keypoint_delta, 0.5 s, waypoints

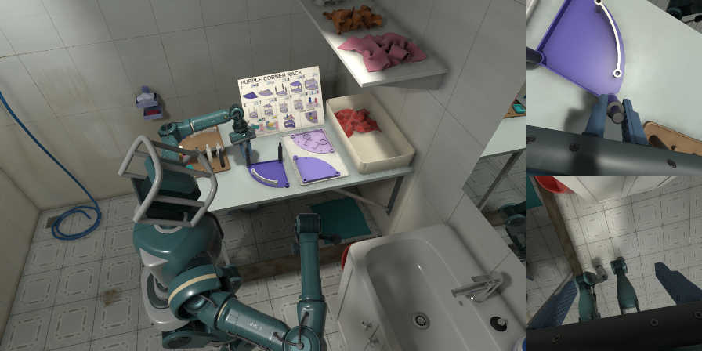R 78 984 517, 0 100 0, 20 0 -98, 110. L -137 1077 1117, 15 94 -31, -89 -1 -45, 20. Base. Camera 1165, -4 74 67, 100 6 0

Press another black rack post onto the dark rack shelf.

R500500500 L500496500518501509483500491 B500500500
